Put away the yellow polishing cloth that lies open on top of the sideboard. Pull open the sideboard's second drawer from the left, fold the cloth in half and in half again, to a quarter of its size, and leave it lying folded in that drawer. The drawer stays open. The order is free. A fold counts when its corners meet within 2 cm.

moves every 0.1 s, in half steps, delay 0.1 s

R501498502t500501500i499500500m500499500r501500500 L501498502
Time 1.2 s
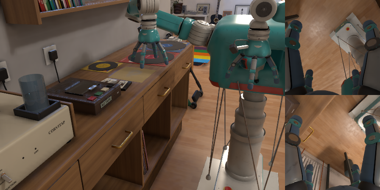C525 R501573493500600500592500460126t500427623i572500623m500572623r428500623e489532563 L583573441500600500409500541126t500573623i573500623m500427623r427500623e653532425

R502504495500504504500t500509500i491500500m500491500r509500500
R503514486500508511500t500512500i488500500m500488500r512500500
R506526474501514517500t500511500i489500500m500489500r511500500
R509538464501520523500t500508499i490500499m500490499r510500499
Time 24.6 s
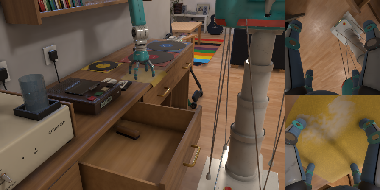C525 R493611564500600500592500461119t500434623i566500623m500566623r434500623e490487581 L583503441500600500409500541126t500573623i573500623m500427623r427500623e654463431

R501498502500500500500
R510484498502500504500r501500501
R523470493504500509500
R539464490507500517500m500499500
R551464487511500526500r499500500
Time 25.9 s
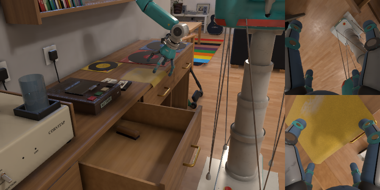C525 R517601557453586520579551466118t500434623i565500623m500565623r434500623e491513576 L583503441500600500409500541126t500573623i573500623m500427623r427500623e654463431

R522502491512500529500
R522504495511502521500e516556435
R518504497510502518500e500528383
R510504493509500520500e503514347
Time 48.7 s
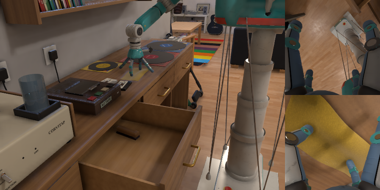C525 R485610572500600500460500408092t500447623i595500610m500552624r405500610e531527619 L583503441500600500409500541126t500573623i573500623m500427623r427500623e654462431

Rt500501500
R501504502m500501500
Rm500502500
hold
R501504502500496500500
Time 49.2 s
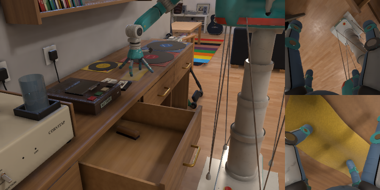C525 R485610572500600500460500408092t500446623i595500610m500552623r405500610e531527619 L583503441500600500409500541126t500573623i573500623m500427623r427500623e654462431

R501502502500490500500t500502500
R500504500498480501500
R502504499498472501500
R502502499500466500500m500501499
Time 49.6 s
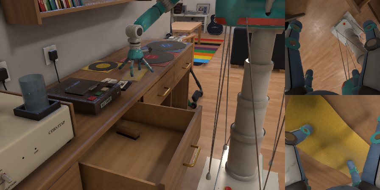C525 R485610572500600500470500405093t500447623i595500610m500553623r405500610e530526619 L583503441500600500409500541126t500573623i573500623m500427623r427500623e654462431

R501504497500464500500
R501504497498462501500
R501502497498462501500
R503502497498462501500
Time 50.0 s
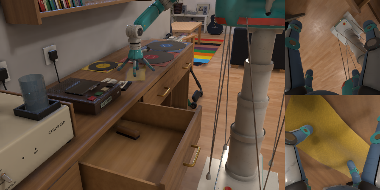C525 R486610571500600501495501400093t500447623i595500610m500554622r405500610e528524619 L583503441500600500409500541126t500573623i573500623m500427623r427500623e654462431

R505504496498462501500m500499501
R507504495498462501500
R507502495497462499500
R507504495499462498500t500502501
